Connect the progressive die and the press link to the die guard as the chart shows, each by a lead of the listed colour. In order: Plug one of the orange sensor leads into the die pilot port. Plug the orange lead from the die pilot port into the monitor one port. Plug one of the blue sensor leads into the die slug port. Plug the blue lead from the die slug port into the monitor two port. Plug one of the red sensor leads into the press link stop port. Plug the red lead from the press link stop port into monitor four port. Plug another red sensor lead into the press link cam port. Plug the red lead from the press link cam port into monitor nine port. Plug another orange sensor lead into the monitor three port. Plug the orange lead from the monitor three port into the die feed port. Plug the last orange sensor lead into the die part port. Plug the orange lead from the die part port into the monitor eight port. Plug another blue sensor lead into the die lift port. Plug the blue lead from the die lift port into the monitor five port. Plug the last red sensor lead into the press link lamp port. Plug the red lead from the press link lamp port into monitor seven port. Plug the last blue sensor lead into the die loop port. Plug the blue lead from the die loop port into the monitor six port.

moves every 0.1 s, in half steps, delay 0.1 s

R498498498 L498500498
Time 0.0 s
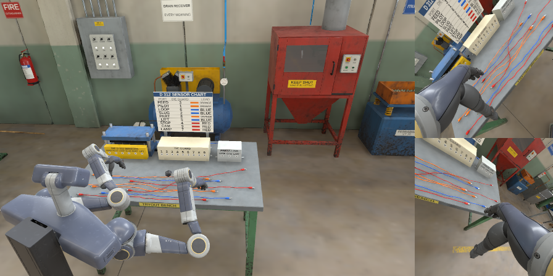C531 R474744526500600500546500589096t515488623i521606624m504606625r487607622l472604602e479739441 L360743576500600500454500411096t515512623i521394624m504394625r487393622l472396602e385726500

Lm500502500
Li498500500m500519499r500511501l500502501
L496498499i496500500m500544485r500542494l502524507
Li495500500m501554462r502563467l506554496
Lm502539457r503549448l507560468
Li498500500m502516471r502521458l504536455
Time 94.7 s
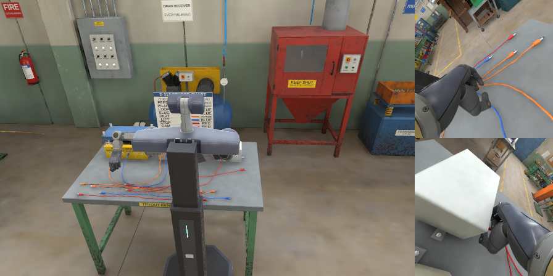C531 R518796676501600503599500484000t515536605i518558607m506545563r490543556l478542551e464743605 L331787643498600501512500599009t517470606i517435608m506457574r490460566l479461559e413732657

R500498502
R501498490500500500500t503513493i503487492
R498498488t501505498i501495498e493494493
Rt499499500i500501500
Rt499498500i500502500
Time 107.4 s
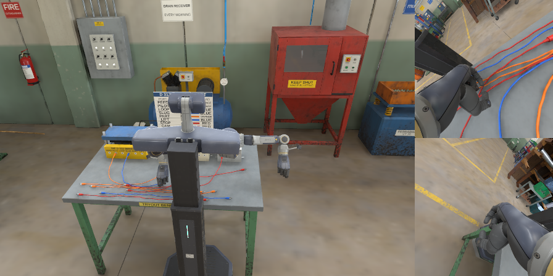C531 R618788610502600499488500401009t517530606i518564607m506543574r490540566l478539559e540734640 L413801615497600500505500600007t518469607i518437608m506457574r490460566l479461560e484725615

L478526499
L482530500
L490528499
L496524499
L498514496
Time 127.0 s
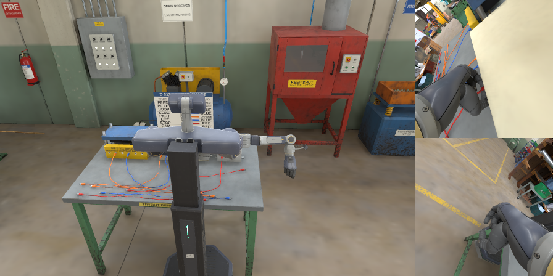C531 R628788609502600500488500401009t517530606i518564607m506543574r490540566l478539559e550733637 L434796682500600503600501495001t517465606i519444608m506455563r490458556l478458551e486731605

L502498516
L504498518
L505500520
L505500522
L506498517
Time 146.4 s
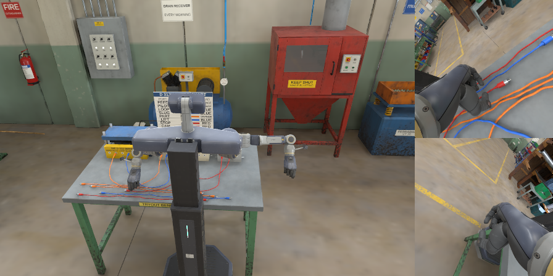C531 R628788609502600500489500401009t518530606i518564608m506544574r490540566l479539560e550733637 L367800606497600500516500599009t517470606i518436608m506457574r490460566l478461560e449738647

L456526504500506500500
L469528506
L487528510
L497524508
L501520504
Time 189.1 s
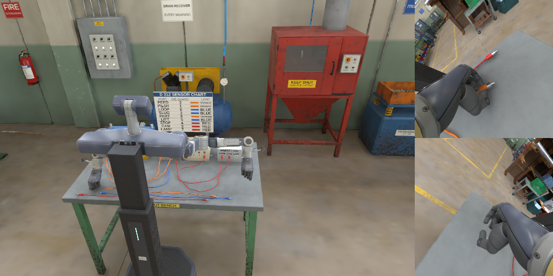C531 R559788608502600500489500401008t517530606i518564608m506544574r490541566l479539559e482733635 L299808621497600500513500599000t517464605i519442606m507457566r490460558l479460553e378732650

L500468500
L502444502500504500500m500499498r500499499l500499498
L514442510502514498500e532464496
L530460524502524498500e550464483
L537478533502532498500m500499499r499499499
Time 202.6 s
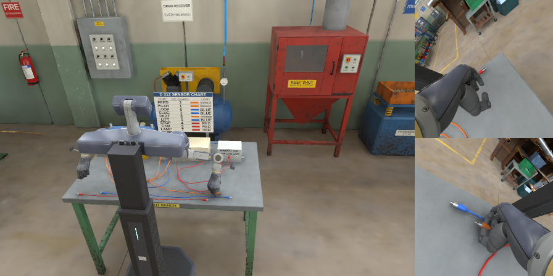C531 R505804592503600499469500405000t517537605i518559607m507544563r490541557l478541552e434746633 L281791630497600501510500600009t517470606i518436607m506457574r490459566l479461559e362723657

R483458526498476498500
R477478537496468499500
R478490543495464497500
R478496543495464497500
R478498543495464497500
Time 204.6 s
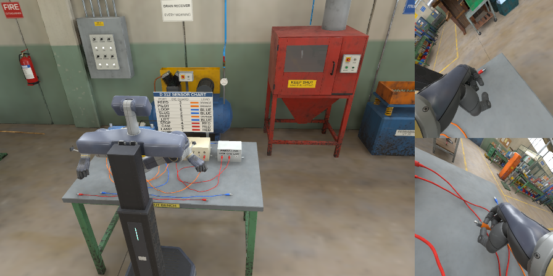C531 R480794639519598497583482448000t518537605i518559608m507545563r490542556l478542551e394748595 L280791630497600501510500600009t517470606i518436607m506457574r490459566l479461559e362723657

R478498543498464498500
R479498541498466498500e496502482
R482498535497470496500e496500486
R486498528498474498500
R492498517498484498500
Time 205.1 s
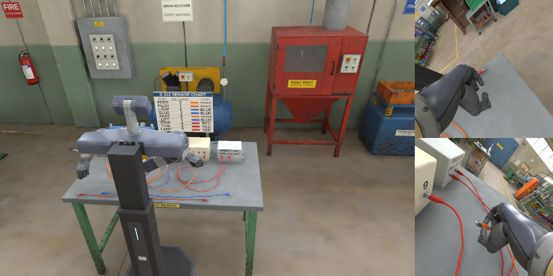C531 R474793651523597501595478477000t517537605i518559608m507545563r489543556l478542551e393750590 L280791630497600501510500600009t517470606i518436607m506457574r490459566l479461559e362723657

R495500509500492500500
R498500502500496500500
R500500500500498500500
hold
hold
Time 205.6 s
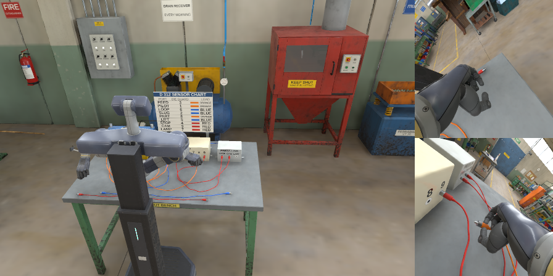C531 R473793653523597501596478484000t517537605i518559608m507545563r489543556l478542551e393750590 L280791630497600501510500600009t517470606i518436607m506457574r490459566l479461559e362723657

hold
hold
hold
hold
hold
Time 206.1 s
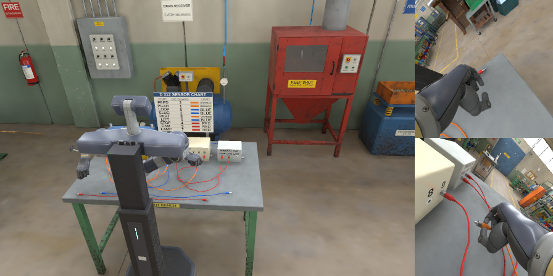C531 R473793653523597501596478484000t517537605i518559608m507545563r489543556l478542551e393750590 L280791630497600501510500600009t517470606i518436607m506457574r490459566l479461559e362723657

hold
hold
R504500512500502500500
R504500530500506500500
R503504554500510500500
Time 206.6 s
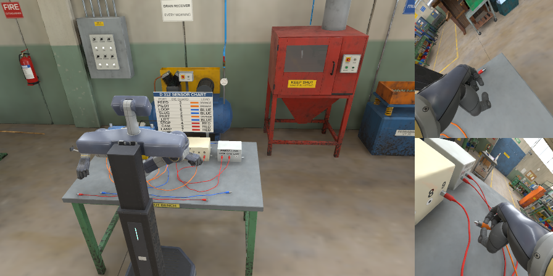C531 R473793655523597501596478482000t517537605i518559608m507545563r489543556l478542551e394750593 L280791630497600501510500600009t517470606i518436607m506457574r490459566l479461559e362723657

R505506570502512500500
R509506569502508500500e528482573
R508508559502506500500
R506508546
R506506531
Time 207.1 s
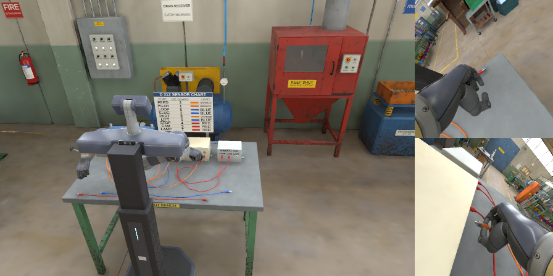C531 R475795673523597499594477474000t517537605i518559608m507545563r489543556l478542551e402746610 L280791630497600501510500600009t517470606i518436607m506457574r490459566l479461559e362723657

R505502524
R503500520
R502500516
R502500514
R502498512
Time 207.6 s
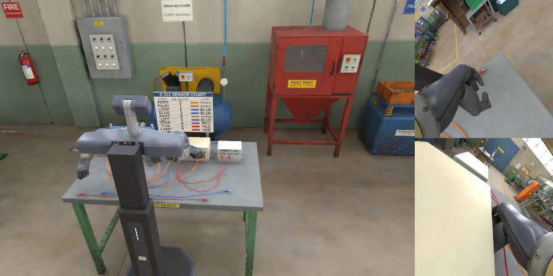C531 R475796679523597499594477474000t517537605i518559608m507545563r489543556l478542551e405746615 L280791630497600501510500600009t517470606i518436607m506457574r490459566l479461559e362723657

R502498514
R500498518
R499498520
R499498520
R499498520t506516491
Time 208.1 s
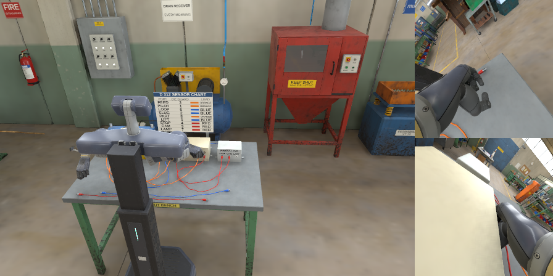C531 R476796682523597499594477473000t514538604i518559608m507545563r489543556l478542551e407745617 L280791630497600501510499600009t517470606i518436607m506457574r490459566l479461559e362723657

hold
R498498516
hold
hold
hold
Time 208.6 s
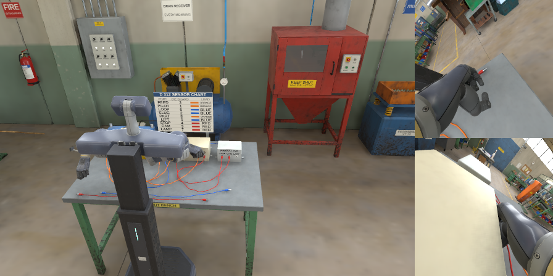C531 R476796682524597502594477474000t514538604i518559608m507545563r489543556l478542551e407745617 L280791629497600501510499600009t517470606i518436607m506457574r490459566l479461559e362723657

hold
hold
R498498500498500502500e495490505
R500498488500500500500t504512493i503486491e487496492
R500498488t501504498i501495498
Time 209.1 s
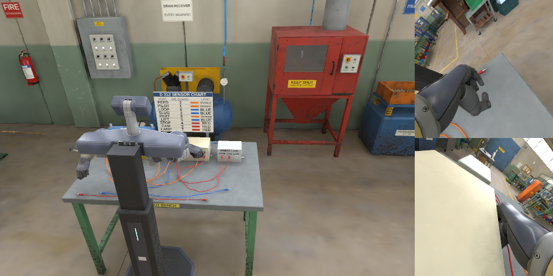C531 R476796682524597503594478474000t515538605i518559608m507545563r489543556l478542551e406745616 L280791629497600501510499600009t517470606i518436607m506457574r490459566l479461559e362723657

Rt499500500i500501500
Rt498498500i499502500 L501498494500500500500
Rt499497500i500503499
Rt499497501i499502499
R501500496t500498500i500502500 L502498498
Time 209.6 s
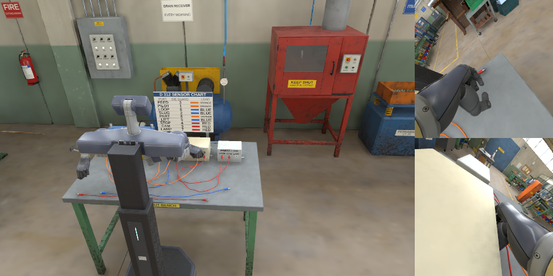C531 R476796681524597502594477474004t514534605i518562608m507545563r489543556l478542551e405745615 L280791630497600500510500600009t517470606i518436607m506457574r490459566l479461559e362724657

Rt501499500m500499503r500499502l500499501
Rt502498500i500501500m500499506r500500504l501497503
Rm500500506r500499504l501498505
R501498496t502498501m500500506
R499488492m500500506r501497504l500500502
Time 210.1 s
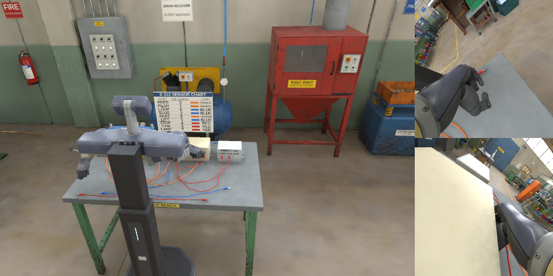C531 R476796681524597502594477474007t516531605i518564608m507544568r490542560l479539554e405745615 L280791630497600500510500600009t517470606i518436607m506457574r490459566l479461559e362724657

R496478488r500499505l500500502
R503462475502506502500r500499504
R515454460502512502500l501500502
R541466446503522504500r500500501e497486506
R564482437503532506500l500500502e511488521
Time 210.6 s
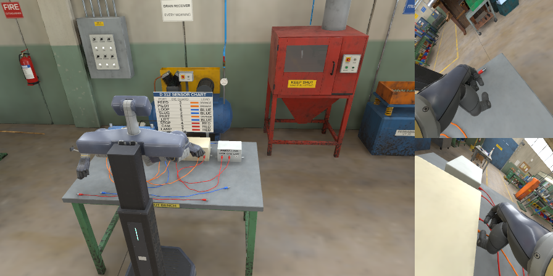C531 R477787674523597501592479468008t517530606i518564608m507544574r490540565l479539558e401743614 L280791630497600500510500600009t517470606i518436607m506457574r490459566l479461559e362723657

R576492433505536505500e520492528
R578496433505536503500l500500501e526496531 L504498497
R576496433503534504500e533496536 L511498492
R576496435503534504500e540494541 L522496485
R576498437505536503500e546492544 L539494477
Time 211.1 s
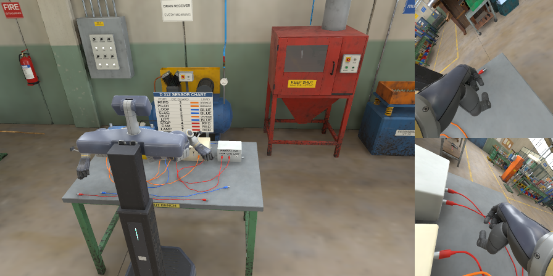C531 R498786656518598498577485438008t517530606i518564608m507544574r490540566l478539559e409741623 L282791629497600500510500600009t517470606i518436607m506457574r490459566l479461559e365723657

R576500437505536505500e555492545 L556494466
R577500439505534505500e562492544 L573494456
R577500439505534503500e570492543 L582496449
R577502439505536503500e578490542 L586504448
R577502439505536503500e586490539 L584514448
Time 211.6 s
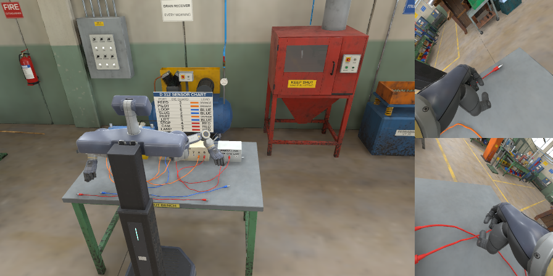C531 R518786640513599497552491415008t517530606i518564608m507544574r490540566l478539559e427738635 L300790618497600501510500600009t517470606i518436607m506457574r490459566l479461559e384721650

R575502441505534503500e591488534 L582522449500498498500
R575502439503534506500e597486527 L578528451
R575502439503534506500e603486518 L569528456
R575502441505534503500e606486510 L558524464
R573502440505534503500e609484501 L537516475
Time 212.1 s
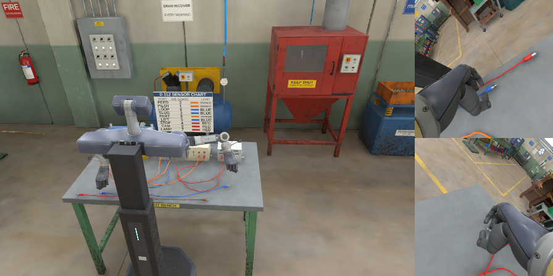C531 R540787623507600497521496402008t517530606i518564608m507544574r490540566l478539559e455734641 L321797605497600501509500600009t517470606i518436607m506457574r490459566l479461559e401720638

R571502442505534503500e610484491 L518510485
R563500447505532503500e603484482 L507506495
R554500454504526501500e588486478 L504502497
R538498467502518500500
R521498479502512500500 L500502498
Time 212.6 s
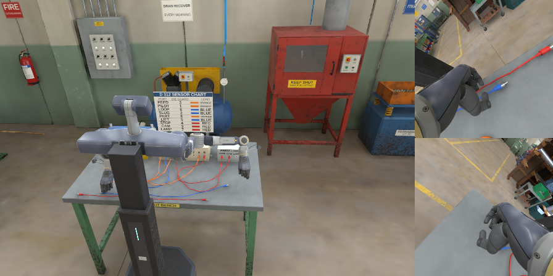C531 R558788609503600500492500400008t517530606i518564608m507544574r490540566l478539559e480730637 L326799603497600501509500600009t517470606i518436607m506457574r490459566l479461559e403719635

R507498489 L498502498
R499498496
hold
hold
hold
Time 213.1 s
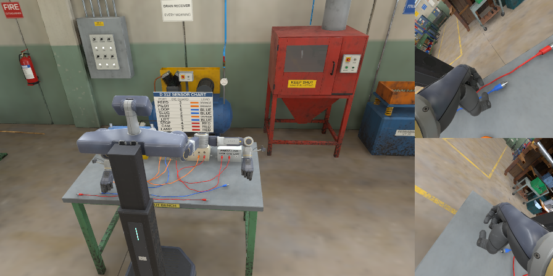C531 R560788608503600500489500401008t517530606i518564608m507544574r490540566l478539559e482730636 L326799603497600501509500600009t517470606i518436607m506457574r490459566l479461559e403719635

hold
hold
R496496499 L495500497
hold
R496498501
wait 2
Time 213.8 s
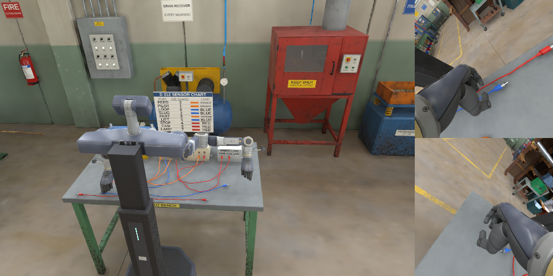C531 R559788608503600500489500401008t517530606i518564608m507544574r490540566l478539559e482730636 L326799603497600501509500600009t517470606i518436607m506457574r490459566l479461559e403719636

L490508499
L478516501
L470522502
L471528506
L481528511
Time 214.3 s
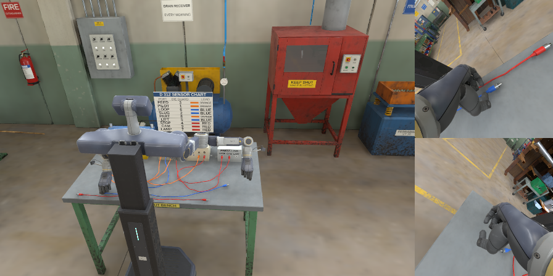C531 R559788608503600500489500401008t517530606i518564608m507544574r490540566l478539559e482730636 L321804604498600501509500600009t517470606i518436607m506457574r490459566l479461559e398725639

L492524513
L497520510
L499518506
L500512502
L500508500500502500500t500496500i500503501
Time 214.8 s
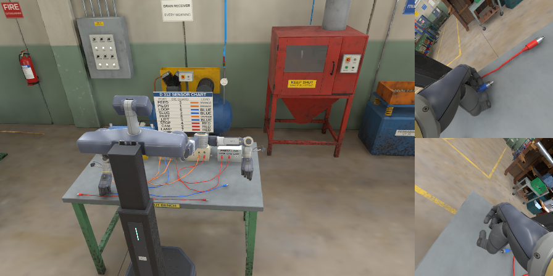C531 R559788608503600500489500401008t517530606i518564608m507544574r490540566l478539559e482730636 L320808606497600500509500600008t517470606i518436607m506457574r490459566l479461559e396727639

Li500504501
Lt500496501
Li500504501
L499508504i500504501
L499508504i500505500
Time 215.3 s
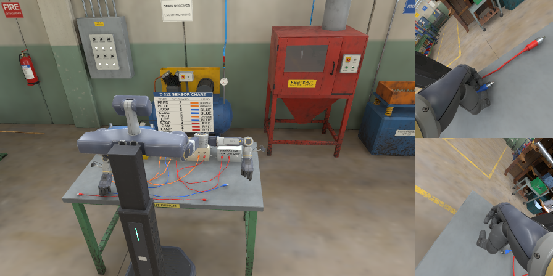C531 R559788608503600500489500401008t517530606i518564608m507544574r490540566l478539559e482730636 L320808606497600499510501600003t517465606i518439608m506457574r490459566l479461559e397728639

Lt501496497i501506497m500500499r500500499l500500499
Lt502488493i503513493m500500497r500500497l500500497
Lt503482489i504518489m500500497
Lm500500497r500500497l501499497
Lm500500497r500500497
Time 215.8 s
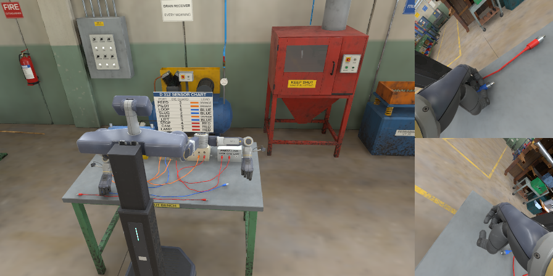C531 R559788608503600500489500401008t517530606i518564608m507544574r490540566l478539559e482730636 L320808606497600499510501600000t517463604i519441606m506457571r490459563l479460556e397728639

Li503517491m500500497l501499498
Lm500500497r500500497l500500498
Lm500500497l500500498
hold
L498496502m500500497r500499498l500499498
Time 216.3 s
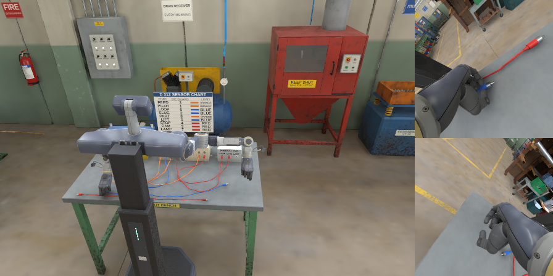C531 R559788608503600500489500401008t517530606i518564608m507544574r490540566l478539559e482730636 L320808606497600499510501600000t518463605i519441607m506457566r490459559l479460553e397728639

L498482502e501482506
L501460504502502500500
L505440507500506500500t502483490i503518489m500499499r500499498l500499499
L517448520500518500500
L527468535500528500500
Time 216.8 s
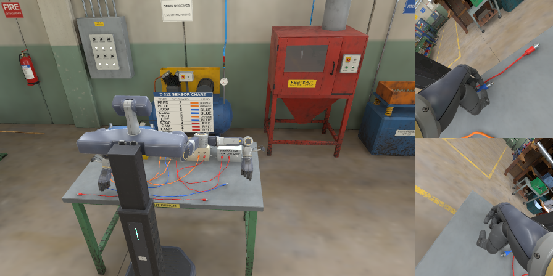C531 R559788608503600500489500401008t517530606i518564608m507544574r490540566l478539559e482730636 L322797609497600500516500599000t517463605i519441607m506456563r490458556l478458551e402720636

L532486542500534500500
L532496546500536500500e547478441
R498498498 L533498548500536500500e541480442
L530498546500536502500e536486441
L530500544500536502500e529490446
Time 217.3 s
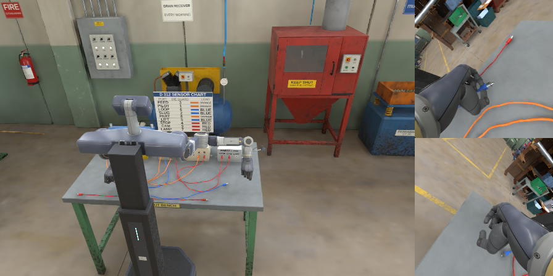C531 R559788608503600500489500401008t517530606i518564608m507544574r490540566l478539559e482730636 L331795622496600501548501587000t517463605i519441607m506456563r490458556l478458551e415714620

L532498544500534500500
L532498546500534500500
L530498546500536500500
L530498546500536500500
L532498546500536500500e510498466
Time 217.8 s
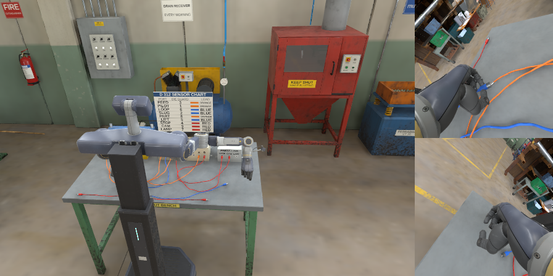C531 R559788608503600500489500401008t517530606i518564608m507544574r490540566l478539559e482730636 L341795636496600502575502566000t517463605i519441607m506456563r490458556l478458551e420714607

L532498544500534500500e508496471
L530498544500534500500e508496473
L530498546500536502500e505504475
L532498546500536500500e506504473
L532498546502536500500e503502479
